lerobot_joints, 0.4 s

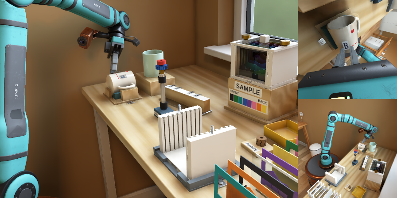R joints -17 11 103 -14 106 -134, 593 107 863, -54 -40 -74, -29 -74 61, 17. Base. Camera -186 -886 1214, 65 67 -36, 70 -71 -7
{"j1.pos": -16.6, "j2.pos": 11.2, "j3.pos": 102.9, "j4.pos": -13.5, "j5.pos": 105.8, "j6.pos": -133.8, "grip.pos": 15, "forward.pos": 0.0, "left.pos": 0.0, "turn_left.pos": 0.0}

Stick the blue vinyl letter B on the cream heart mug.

{"j1.pos": -16.4, "j2.pos": 11.2, "j3.pos": 103.3, "j4.pos": -13.6, "j5.pos": 105.3, "j6.pos": -133.8, "grip.pos": 12, "forward.pos": 0.0, "left.pos": 0.0, "turn_left.pos": 0.0}
